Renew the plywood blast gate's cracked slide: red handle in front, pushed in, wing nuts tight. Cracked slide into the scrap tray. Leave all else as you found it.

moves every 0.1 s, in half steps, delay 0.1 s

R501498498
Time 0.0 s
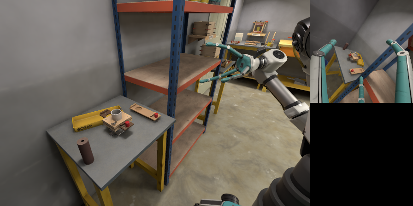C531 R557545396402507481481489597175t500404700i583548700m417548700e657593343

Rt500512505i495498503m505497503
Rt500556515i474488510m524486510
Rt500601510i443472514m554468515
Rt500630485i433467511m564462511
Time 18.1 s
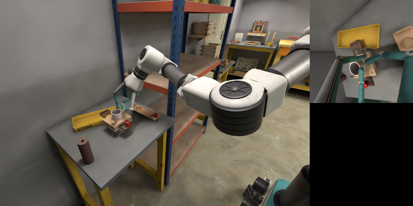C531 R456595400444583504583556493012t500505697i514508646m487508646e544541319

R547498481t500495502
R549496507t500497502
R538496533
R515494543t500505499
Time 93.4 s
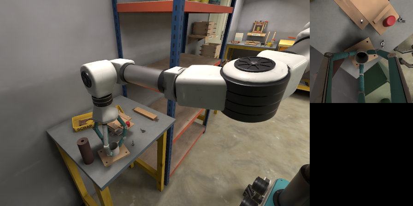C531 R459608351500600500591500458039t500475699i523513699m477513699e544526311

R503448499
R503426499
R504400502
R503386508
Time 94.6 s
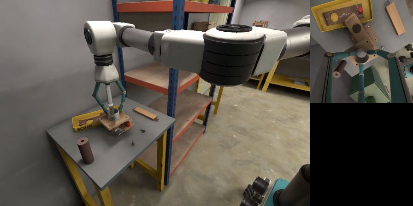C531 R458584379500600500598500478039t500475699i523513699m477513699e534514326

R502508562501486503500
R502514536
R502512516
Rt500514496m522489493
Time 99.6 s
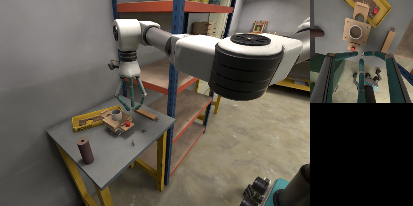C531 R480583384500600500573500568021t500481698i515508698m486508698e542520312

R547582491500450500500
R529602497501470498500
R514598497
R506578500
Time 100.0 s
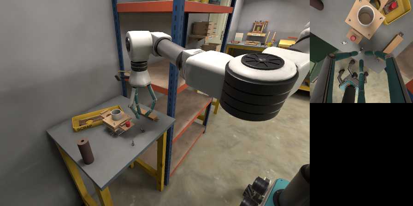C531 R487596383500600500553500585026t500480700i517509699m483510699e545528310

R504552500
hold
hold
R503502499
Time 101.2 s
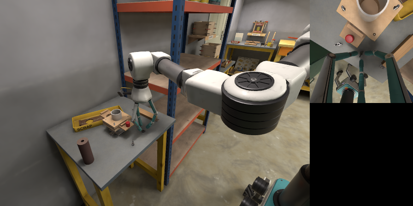C531 R487609382500600500554500584026t500480700i517509699m483510699e546533310

R503528499500502500500
R503518499
R502508501
hold
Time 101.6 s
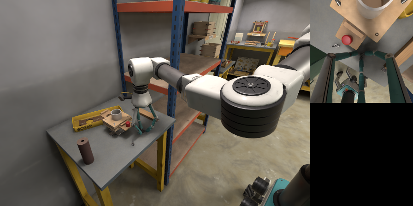C531 R487614382500600500554500584026t500480700i517509699m483510699e547536311

Rt500503500i498499500m502499500
Rt500505500i496498500m504498500
Rt500505500i496498500
Rt500505500i496498500m504498500
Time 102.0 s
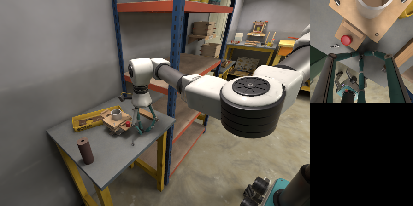C531 R487614382500600500554500584020t500484700i514508699m486508699e547536311

Rt500505500i496498500m504498500
Rt500505500i496498500m504498500
Rt500501500i496498500m504497500
Ri500499500m504497500
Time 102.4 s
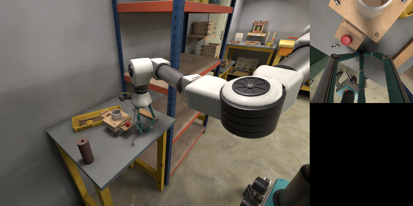C531 R487614382500600500554500584011t500489700i511507700m490507700e547536311

Rm504497500
Ri501500500m505497500
Rm505496500
Ri498499499m502498499
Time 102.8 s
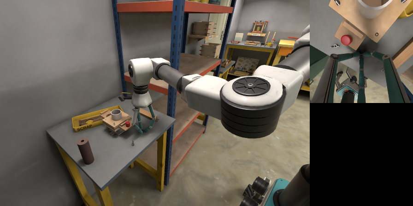C531 R487614382500600500554500584010t500487700i511506700m493505700e547536311

Rt500506498i492496497m505496497
Rt500509497i489494496m508495496
hold
Ri492493497
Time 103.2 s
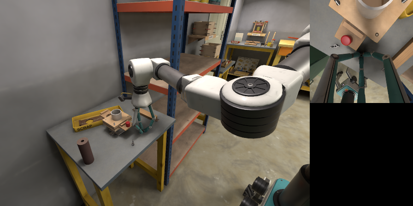C531 R487614382500600500554500584007t500489699i509506699m494504700e547536311

hold
hold
R503486499
R503470499
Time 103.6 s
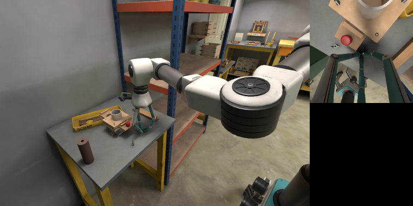C531 R487614382500600500554500584007t500489699i510506700m495504699e547536311

R503446499
R503424499
R503398499
R501380503
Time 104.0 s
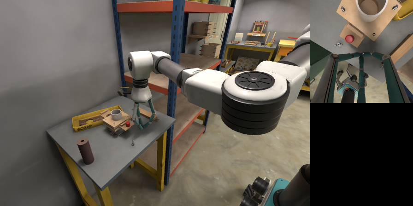C531 R487604382500600500554500584007t500489699i510506700m495504699e546531310

R485376511500508500500t500507498i492492496m507497497
R466388525500520500500
R435420542500534500500
R411454556500546500500t500506498i493494497m505497498
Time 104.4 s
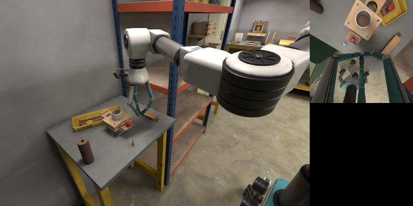C531 R482587385500600500561500579007t500489700i510505699m495504699e541522314

R394480566500552500500t500505499i494495498m503498499
R391492569500554500500t500505498
R402500563499550502500t500506498i493494497m503497499
R420506551499542502500t500507498i492493496m504496498
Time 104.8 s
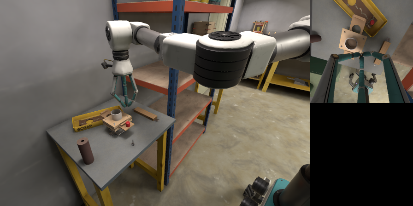C531 R467585394501600500579499562007t500489699i511505700m495505699e534518327

R449522533501528503500t500507498i491493496m506496498
R472534516501516503500t500506498m505497498
R489540506t500505498i494495497m503498498
R499536502
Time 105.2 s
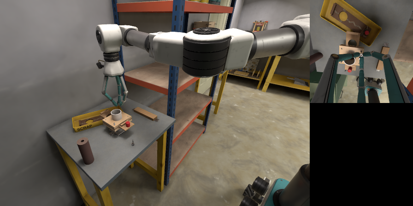C531 R458589400501600500587499549007t500489700i510505699m495504700e531517341

R502524501t500506498i493494497m503498499
R504512500
hold
hold
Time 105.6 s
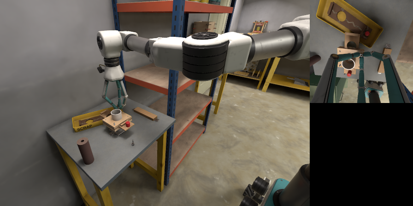C531 R458593400500600500588500548007t500489699i510505699m494504700e531519341

hold
R507500499
R509504495
R509508495
R506510496
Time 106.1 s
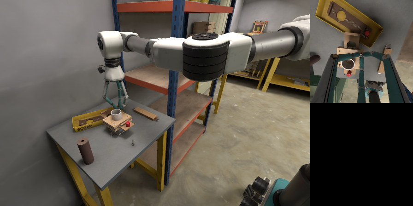C531 R458594400500600500588500548007t500489699i510505699m494504700e531520341

R504510500
R504508500
hold
hold
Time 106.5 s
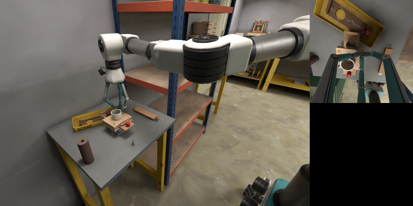C531 R458596400500600500588500548007t500489699i510505699m494504700e531521340

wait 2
Rt500503499i496497499m502498499
Rt500501500i499500500m499500500
Rt500499500i501500500
Rt500498500i502500500m498501500
Rt500498500i502501500m498501500
Rt500497500i503501500m497502500
Rt500493500i506504500m491505500
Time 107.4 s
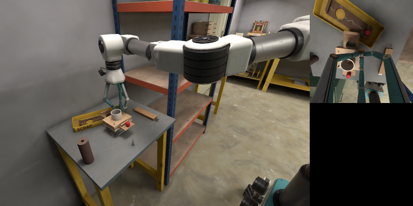C531 R458596400500600500588500548012t500486699i512506700m492505700e531521340

Rt500495500i504503500m491504500
Rt500497500
hold
R504488502
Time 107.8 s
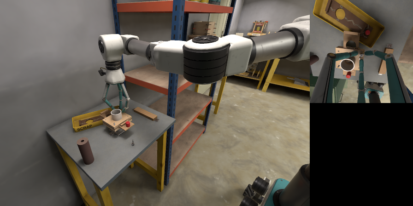C531 R458596400500600500588500548026t500481700i517510700m483510700e531521340

R504472500
R506448496499502502500
R509424489499506502500
R521424465500516500500
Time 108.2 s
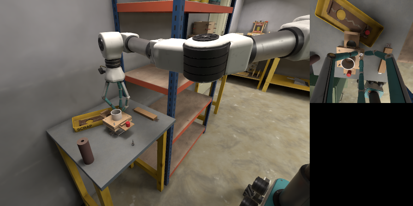C531 R459592399500600500588500548027t500480700i517510700m483510700e531518339

R539444427500528500500
R554470397500540500500
R564486377500548500500
R569494371501552498500
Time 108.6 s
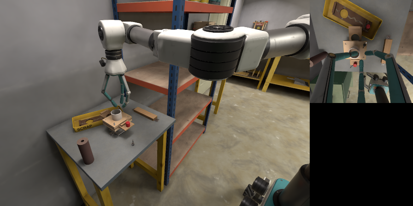C531 R463584391499600500593501537027t500480700i517510700m483510700e534515329

R572498370501554498500
R565518382501548498500
R553552405501538498500
R536584435498526499500
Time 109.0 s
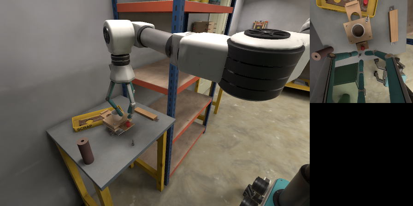C531 R473584371499600500600501509027t500480700i517510700m483510700e544516308

R521604465498516499500
R511598485
R504578495500502500500
R503550497
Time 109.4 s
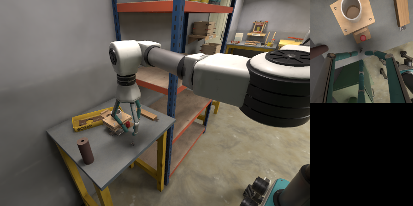C531 R477598363500600500600500498027t500480700i517510700m483510700e549523302

hold
R504510500
hold
hold
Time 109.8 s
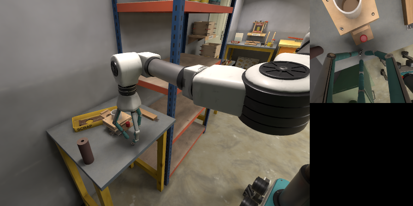C531 R477605362500600500600500497027t500480700i517510700m483510700e549526303

hold
hold
R502508501500496500500
R502522501500490500500
R502532501500490500500
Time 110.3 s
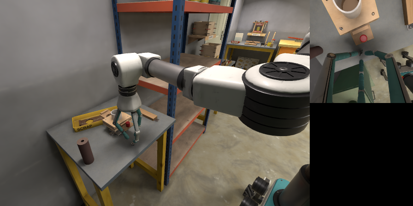C531 R477606362500600500600500498027t500480700i517510700m483510700e549527303

R502536501500492500500
R502532501
R503528499
R503518499
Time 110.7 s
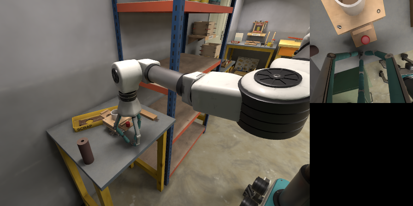C531 R477612363500600500600500503027t500480700i517510700m483510700e549530304

hold
hold
Rt500503500i497498500m503498500
Rt500505500i495497500m505497500
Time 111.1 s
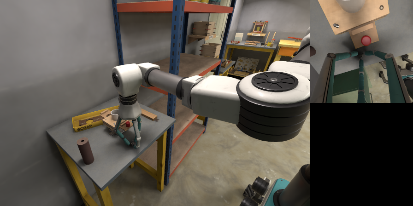C531 R477614362500600500600500503027t500480700i517510700m483510700e550531304

Rt500505500m505497500
Rt500505500i495497500m505497500
Rt500505500i495497500m505497500
Rt500505500i495497500m505497500
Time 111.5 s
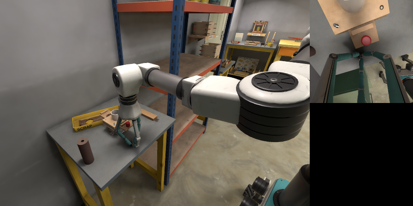C531 R477614362500600500600500503014t500486700i512507700m488507700e550531304

Rt500500499i499499500m505497500
Rt500500499m506496499
Rm507496499
Rt500505499i493497498m504497498
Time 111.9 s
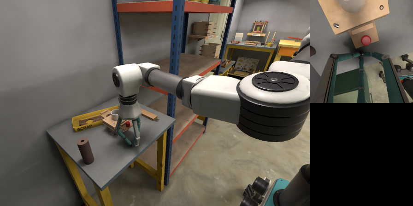C531 R477614362500600500600500503010t500487699i510506700m492505701e550531304

Rt500509497i488493495m507496496
hold
Rt500508498m508496497
Rt500507498i491492496m508496497
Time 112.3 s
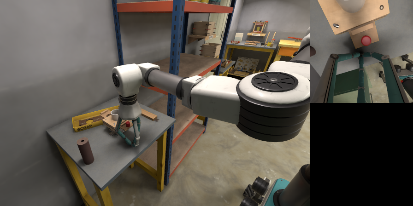C531 R477614362500600500600500503007t500489699i508506700m493504699e550531304

hold
hold
R503486499
R503472499
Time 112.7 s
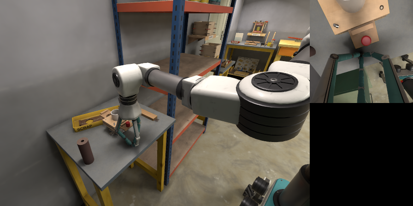C531 R477614362500600500600500503007t500488699i508506700m493504700e550531304

R502448501
R502426501i492491496
R502402501
R497388503500504500500
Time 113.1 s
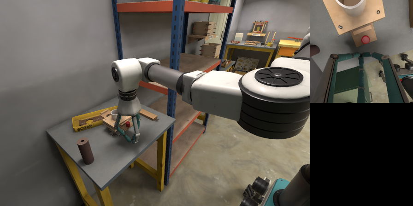C531 R477606363500600500600500503007t500488699i508505700m493504700e549526303

R475398518500524500500
R450422536500544500500
R428454548500562500500
R418476557500570500500
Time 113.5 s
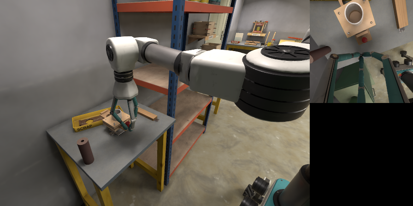C531 R474593364500600500600500493007t500488699i509505700m493504700e546520305

R420490551500568500500
R431498545500560500500
R452508532499544502500
R473516519499526502500
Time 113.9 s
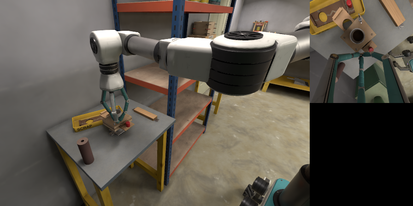C531 R460591373501600500589499455007t500488699i509505700m493504699e536516322

R490514509m507497498
R499508502501506503500
hold
hold
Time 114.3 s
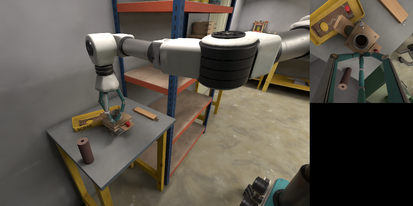C531 R457593375500600500585500448007t500488699i509505700m494504700e536517324

hold
R503500497
R504504495
R504508495i491491496m506496497
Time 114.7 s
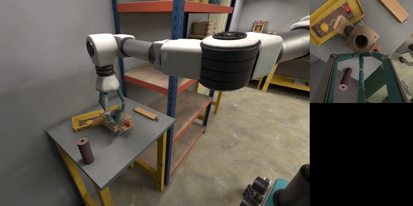C531 R457593375500600500585500447007t500488699i509505700m494504700e536518323

R503510497
R503510499
R503508499
Rm504497499
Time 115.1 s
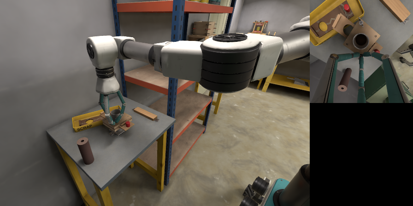C531 R457595375499600500585501447007t500488699i509504700m494503699e536518323

hold
hold
R503502499
R501498498
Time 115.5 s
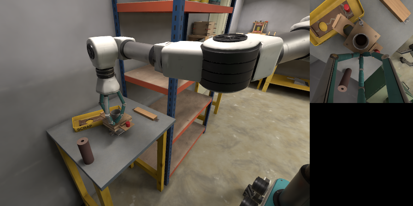C531 R457595375499600500585501447007t500488699i509504700m494503699e536518324

R498494499
R498494499
hold
hold
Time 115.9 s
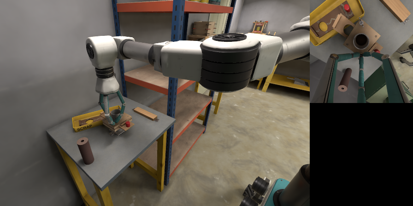C531 R457595375500600500585500447007t500488699i509505700m493504700e536518324

R503500499t500507498i492493496m504498498
R503502499t500506499i493494497m503498499
R503506499
R503506499t500506498
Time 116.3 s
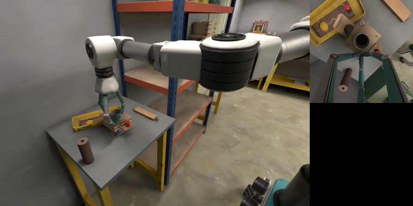C531 R456595375500600500585501447007t500488699i509504700m493504700e536518324

R504506500t500507497i492493496m504498498
Rt500508497m505497498
Ri491492496m506497498
hold
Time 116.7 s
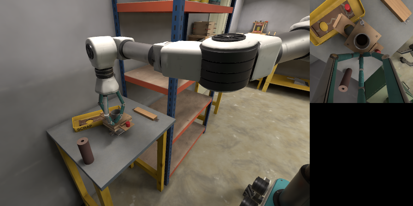C531 R456595375499600500585501447007t500488699i508504699m493504699e536518324

Rm505497498
R503504499
hold
R504500500
R507496499
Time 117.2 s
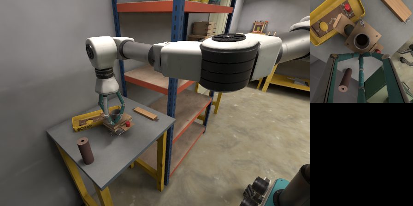C531 R456595375499600500585501447007t500488699i508504699m493503699e536518324

R507494499
R507492499
R507494499
hold
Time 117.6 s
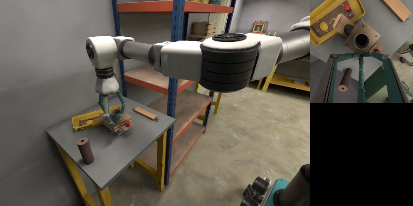C531 R457595375500600500585501447007t500488699i508504699m493503699e536518324

R504498500
R504502500
R504504500
R503506499
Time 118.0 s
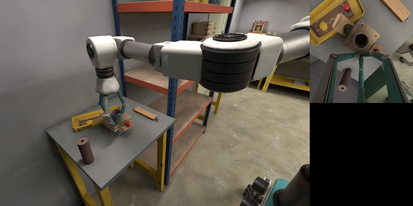C531 R457595374500600500585500447007t500488699i509504699m493503699e536518323

hold
hold
Ri493493497m503498499
Rt500506498i494494497m503499499
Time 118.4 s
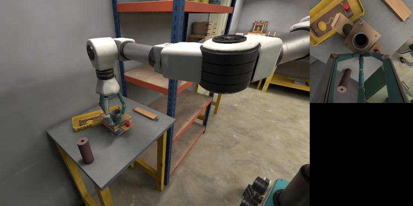C531 R457596374500600500585500447007t500488699i509505699m493504699e536519323

hold
Rm503498499
Rt500505498i495495498m502498499
Rt500502500i498498500m501499500
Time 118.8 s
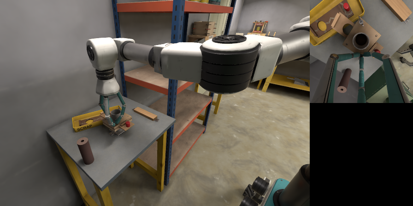C531 R457596374500600500585500447007t500489699i509505700m493504699e536519323

Rt500499500i501500500m499500500
Rt500498500i501500500m499501500
Rt500498500i502500500m498501500
Rt500497500i502501500m497501500
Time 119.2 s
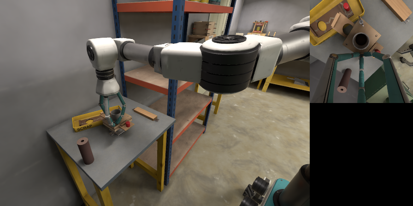C531 R457596374500600500585500447011t500487699i511507700m492505700e536519323

Rt500494500i506503499m493503500
Rt500494500i507504499m492504500
Rt500497500i505502500
Rt500499500
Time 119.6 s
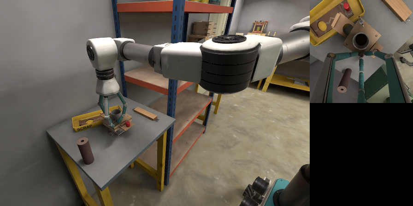C531 R457596374500600500585500447025t500481699i517510699m485509700e536519323

R504494500
R504484500i499500500
R504470500
R504452500
R504440500
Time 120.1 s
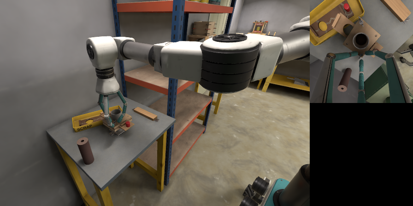C531 R457594374500600500585500447027t500480699i517510700m483510700e536517323

R503442499
R503452499
R502470501
hold
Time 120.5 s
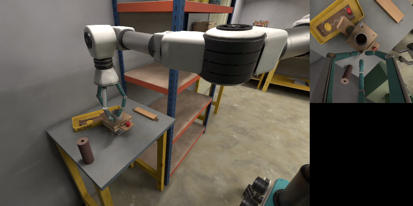C531 R457586374499600500585501447027t500480699i517510700m483510700e536514322

hold
R504494500
hold
hold
Rt500501500
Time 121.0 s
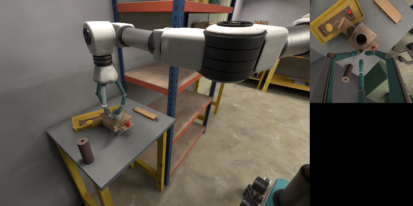C531 R457584374500600500585500447027t500480699i517510700m483510700e536513323

Rt500515502i497499503m502499503
Rt500546500i494500509m506496509
Rt500574488i484497511m513492511
Rt500579472i480495508m515490508
